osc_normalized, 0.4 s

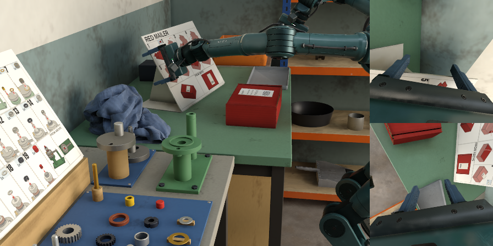R 459 -40 186, 46 12 -88, 85 21 48, 60. L 802 315 156, 92 3 -38, 38 2 93, 96. Base. Camera -73 1622 523, 47 -82 -34, -87 -49 -3

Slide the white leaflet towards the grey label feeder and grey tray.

[0.000, 0.000, 0.000, 0.000, 0.000, 0.000, -0.09, 0.005, -0.355, 0.002, 0.000, 0.000, 0.000, -0.75, 0.000, 0.000, 0.000]
